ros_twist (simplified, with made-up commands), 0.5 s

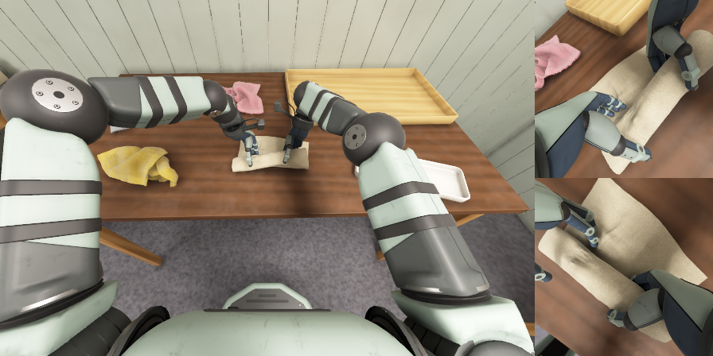R 530 -55 35, -82 31 -48, 51 1 -86, 26, tips 13 22 104, 18 62 105, 4 59 105, -10 62 102. L 544 47 38, -43 -20 -88, -90 13 41, 75, tips 13 3 105, 18 -80 105, 3 -89 104, -11 -87 101. Base. Head 0 55. Camera 128 0 523, 57 0 -82, 0 -100 0

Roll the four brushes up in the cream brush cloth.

right_twist: {linear: {x: -0.001, y: 0.000, z: 0.000}, angular: {x: 0.00, y: 0.00, z: 0.00}}
right_gripper: {position: 0.012}
right_thumb: {thumb_x: 0.000, thumb_y: -0.002, thumb_z: 0.001}
right_index: {index_x: 0.000, index_y: 0.000, index_z: 0.000}
right_middle: {middle_x: 0.000, middle_y: 0.000, middle_z: 0.000}
right_ring: {ring_x: 0.000, ring_y: 0.000, ring_z: 0.000}
left_twist: {linear: {x: -0.001, y: 0.000, z: -0.001}, angular: {x: -0.07, y: -0.72, z: 0.01}}
left_gripper: {position: 0.071}
left_thumb: {thumb_x: 0.000, thumb_y: 0.000, thumb_z: 0.000}
left_index: {index_x: 0.000, index_y: -0.002, index_z: 0.000}
left_middle: {middle_x: 0.001, middle_y: 0.010, middle_z: 0.001}
left_ring: {ring_x: -0.001, ring_y: 0.006, ring_z: 0.000}
cmd_vel: {linear: {x: 0.000, y: 0.000}, angular: {z: 0.000}}
head: {pan: 0.00, tilt: 0.00}
